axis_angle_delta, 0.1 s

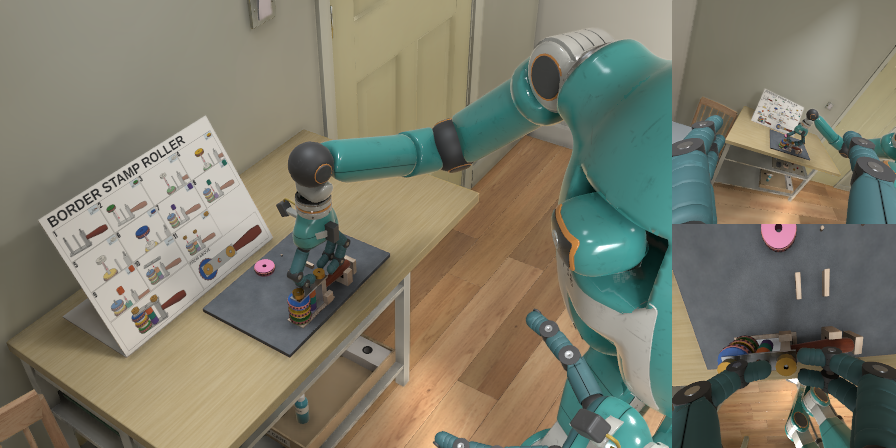R 384 -401 65, 1 0 -100, -87 -49 -1, 25, tips 0 -21 129, 12 21 130, -12 21 130. L 389 162 392, 38 -92 -7, -83 -37 43, 126, tips 0 75 145, 12 -74 147, -12 -74 147. Base. Camera 689 583 993, -26 -74 -62, -93 37 -5

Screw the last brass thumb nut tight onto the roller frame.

right position: 0.0 -0.1 0.0; rotation: 0.00 0.00 1.00 12.0; gripper: 2.5; thumb: 0.0 0.0 0.1; index: 0.0 0.0 0.0; middle: 0.0 0.0 0.0
left position: 0.0 0.0 0.0
base: 0.0 0.0 0.0
